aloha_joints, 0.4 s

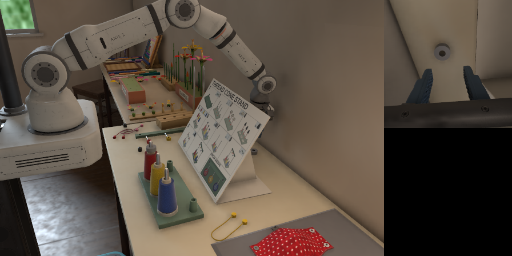R joints 3 63 71 14 47 80, 724 1 80, 0 17 -98, -100 5 1, 46. Torso joints 590. Base. Camera 156 -894 576, 31 86 -41, 94 -34 1
[0.057, 1.094, 1.247, 0.240, 0.824, 1.401, 0.42, 0.590, 0.000, 0.000, 0.000]

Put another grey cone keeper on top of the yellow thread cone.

[0.061, 1.132, 1.226, 0.246, 0.781, 1.513, 0.42, 0.590, 0.000, 0.000, 0.000]
